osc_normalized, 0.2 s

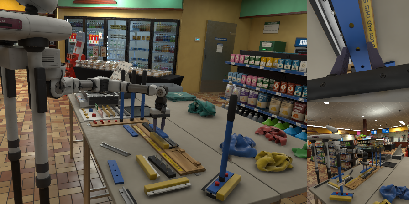R 767 -230 94, -2 1 -100, -90 43 2, 37. Base. Camera -286 -1088 583, 73 64 -24, 66 -74 6

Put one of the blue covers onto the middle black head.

[0.067, -0.135, -0.020, 0.000, -0.002, 0.020, 0.50, 0.000, 0.000, 0.000]
